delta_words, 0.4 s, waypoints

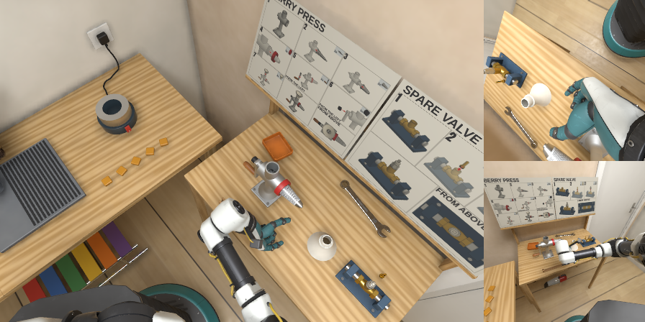R 120 1008 273, 86 40 33, -17 82 -55, 51, tips 15 2 124, 15 92 125, 6 44 74, -10 40 66, -21 39 60. Base. Camera 1968, 0 89 46, 100 0 0

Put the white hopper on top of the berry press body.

R right 19 down 12 near 32 tipnear 15 ccw 16 tipright 12 close 1t500500500i500500500m499500500r499500500l500500500 B500500500
